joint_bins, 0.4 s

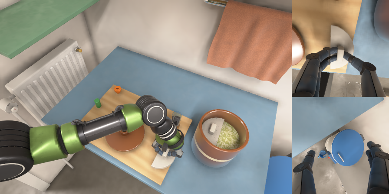R joints 17 34 49 11 -103 -17, 667 -324 99, 42 25 -87, 91 -13 40, 126, tips 0 -75 146, 12 74 147, -12 74 147. L joints -17 6 83 33 -66 120, 505 41 45, -1 2 -100, 37 -93 -2, 9, tips 0 13 144, 12 -13 146, -12 -13 146. Torso joints 786. Camera 294 -114 696, 38 48 -79, 77 -64 -2

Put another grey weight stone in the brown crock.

128 128 128 128 128 128 255 128 128 128 128 128 128 128 128 128 128 126 150 124 112 140 0 128 128 129 128 128 128 128 128 128 128
